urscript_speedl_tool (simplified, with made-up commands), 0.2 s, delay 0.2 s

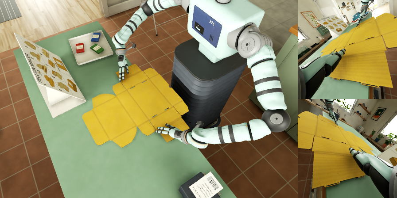R -149 969 864, 23 96 -14, -21 -9 -97, 25, tips 46 87 63, 22 120 81, 4 130 85. L 115 969 437, -2 96 27, 96 9 -26, 24, tips 46 -87 63, 22 -121 81, 4 -128 87. Base. Camera 1775, -1 83 56, 100 1 0

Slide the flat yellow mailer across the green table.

right: speedl(in_tool([0.000, 0.016, -0.150, 0.00, 0.00, 0.00]), a=5)
right: rq_move(177)
right: set_thumb([0.000, 0.000, 0.000])
right: set_index([0.000, 0.000, 0.000])
right: set_middle([-0.003, -0.006, 0.002])
left: speedl(in_tool([0.004, -0.012, -0.142, 0.00, 0.00, 0.00]), a=5)
left: rq_move(179)
left: set_thumb([0.000, 0.000, 0.000])
left: set_index([0.000, 0.000, 0.000])
left: set_middle([0.003, -0.005, -0.005])
set_base([0.000, 0.000, 0.00])
